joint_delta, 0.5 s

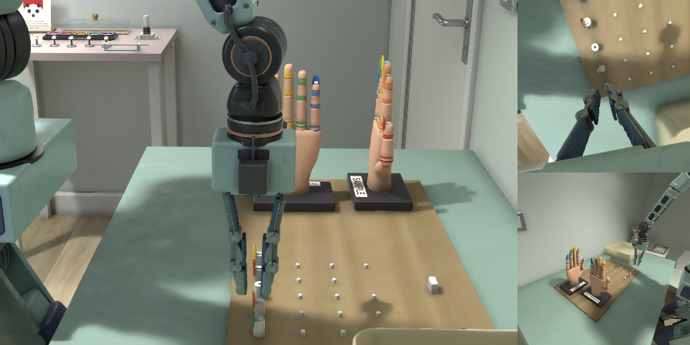R joints 28 26 14 127 -13 29 -95, 391 -97 87, -1 0 -100, 100 3 -1, 17. Torso joints 354. Base. Camera 456 -952 546, -6 93 -35, 100 7 0

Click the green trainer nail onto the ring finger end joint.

R513509499502490487477500 B500500500
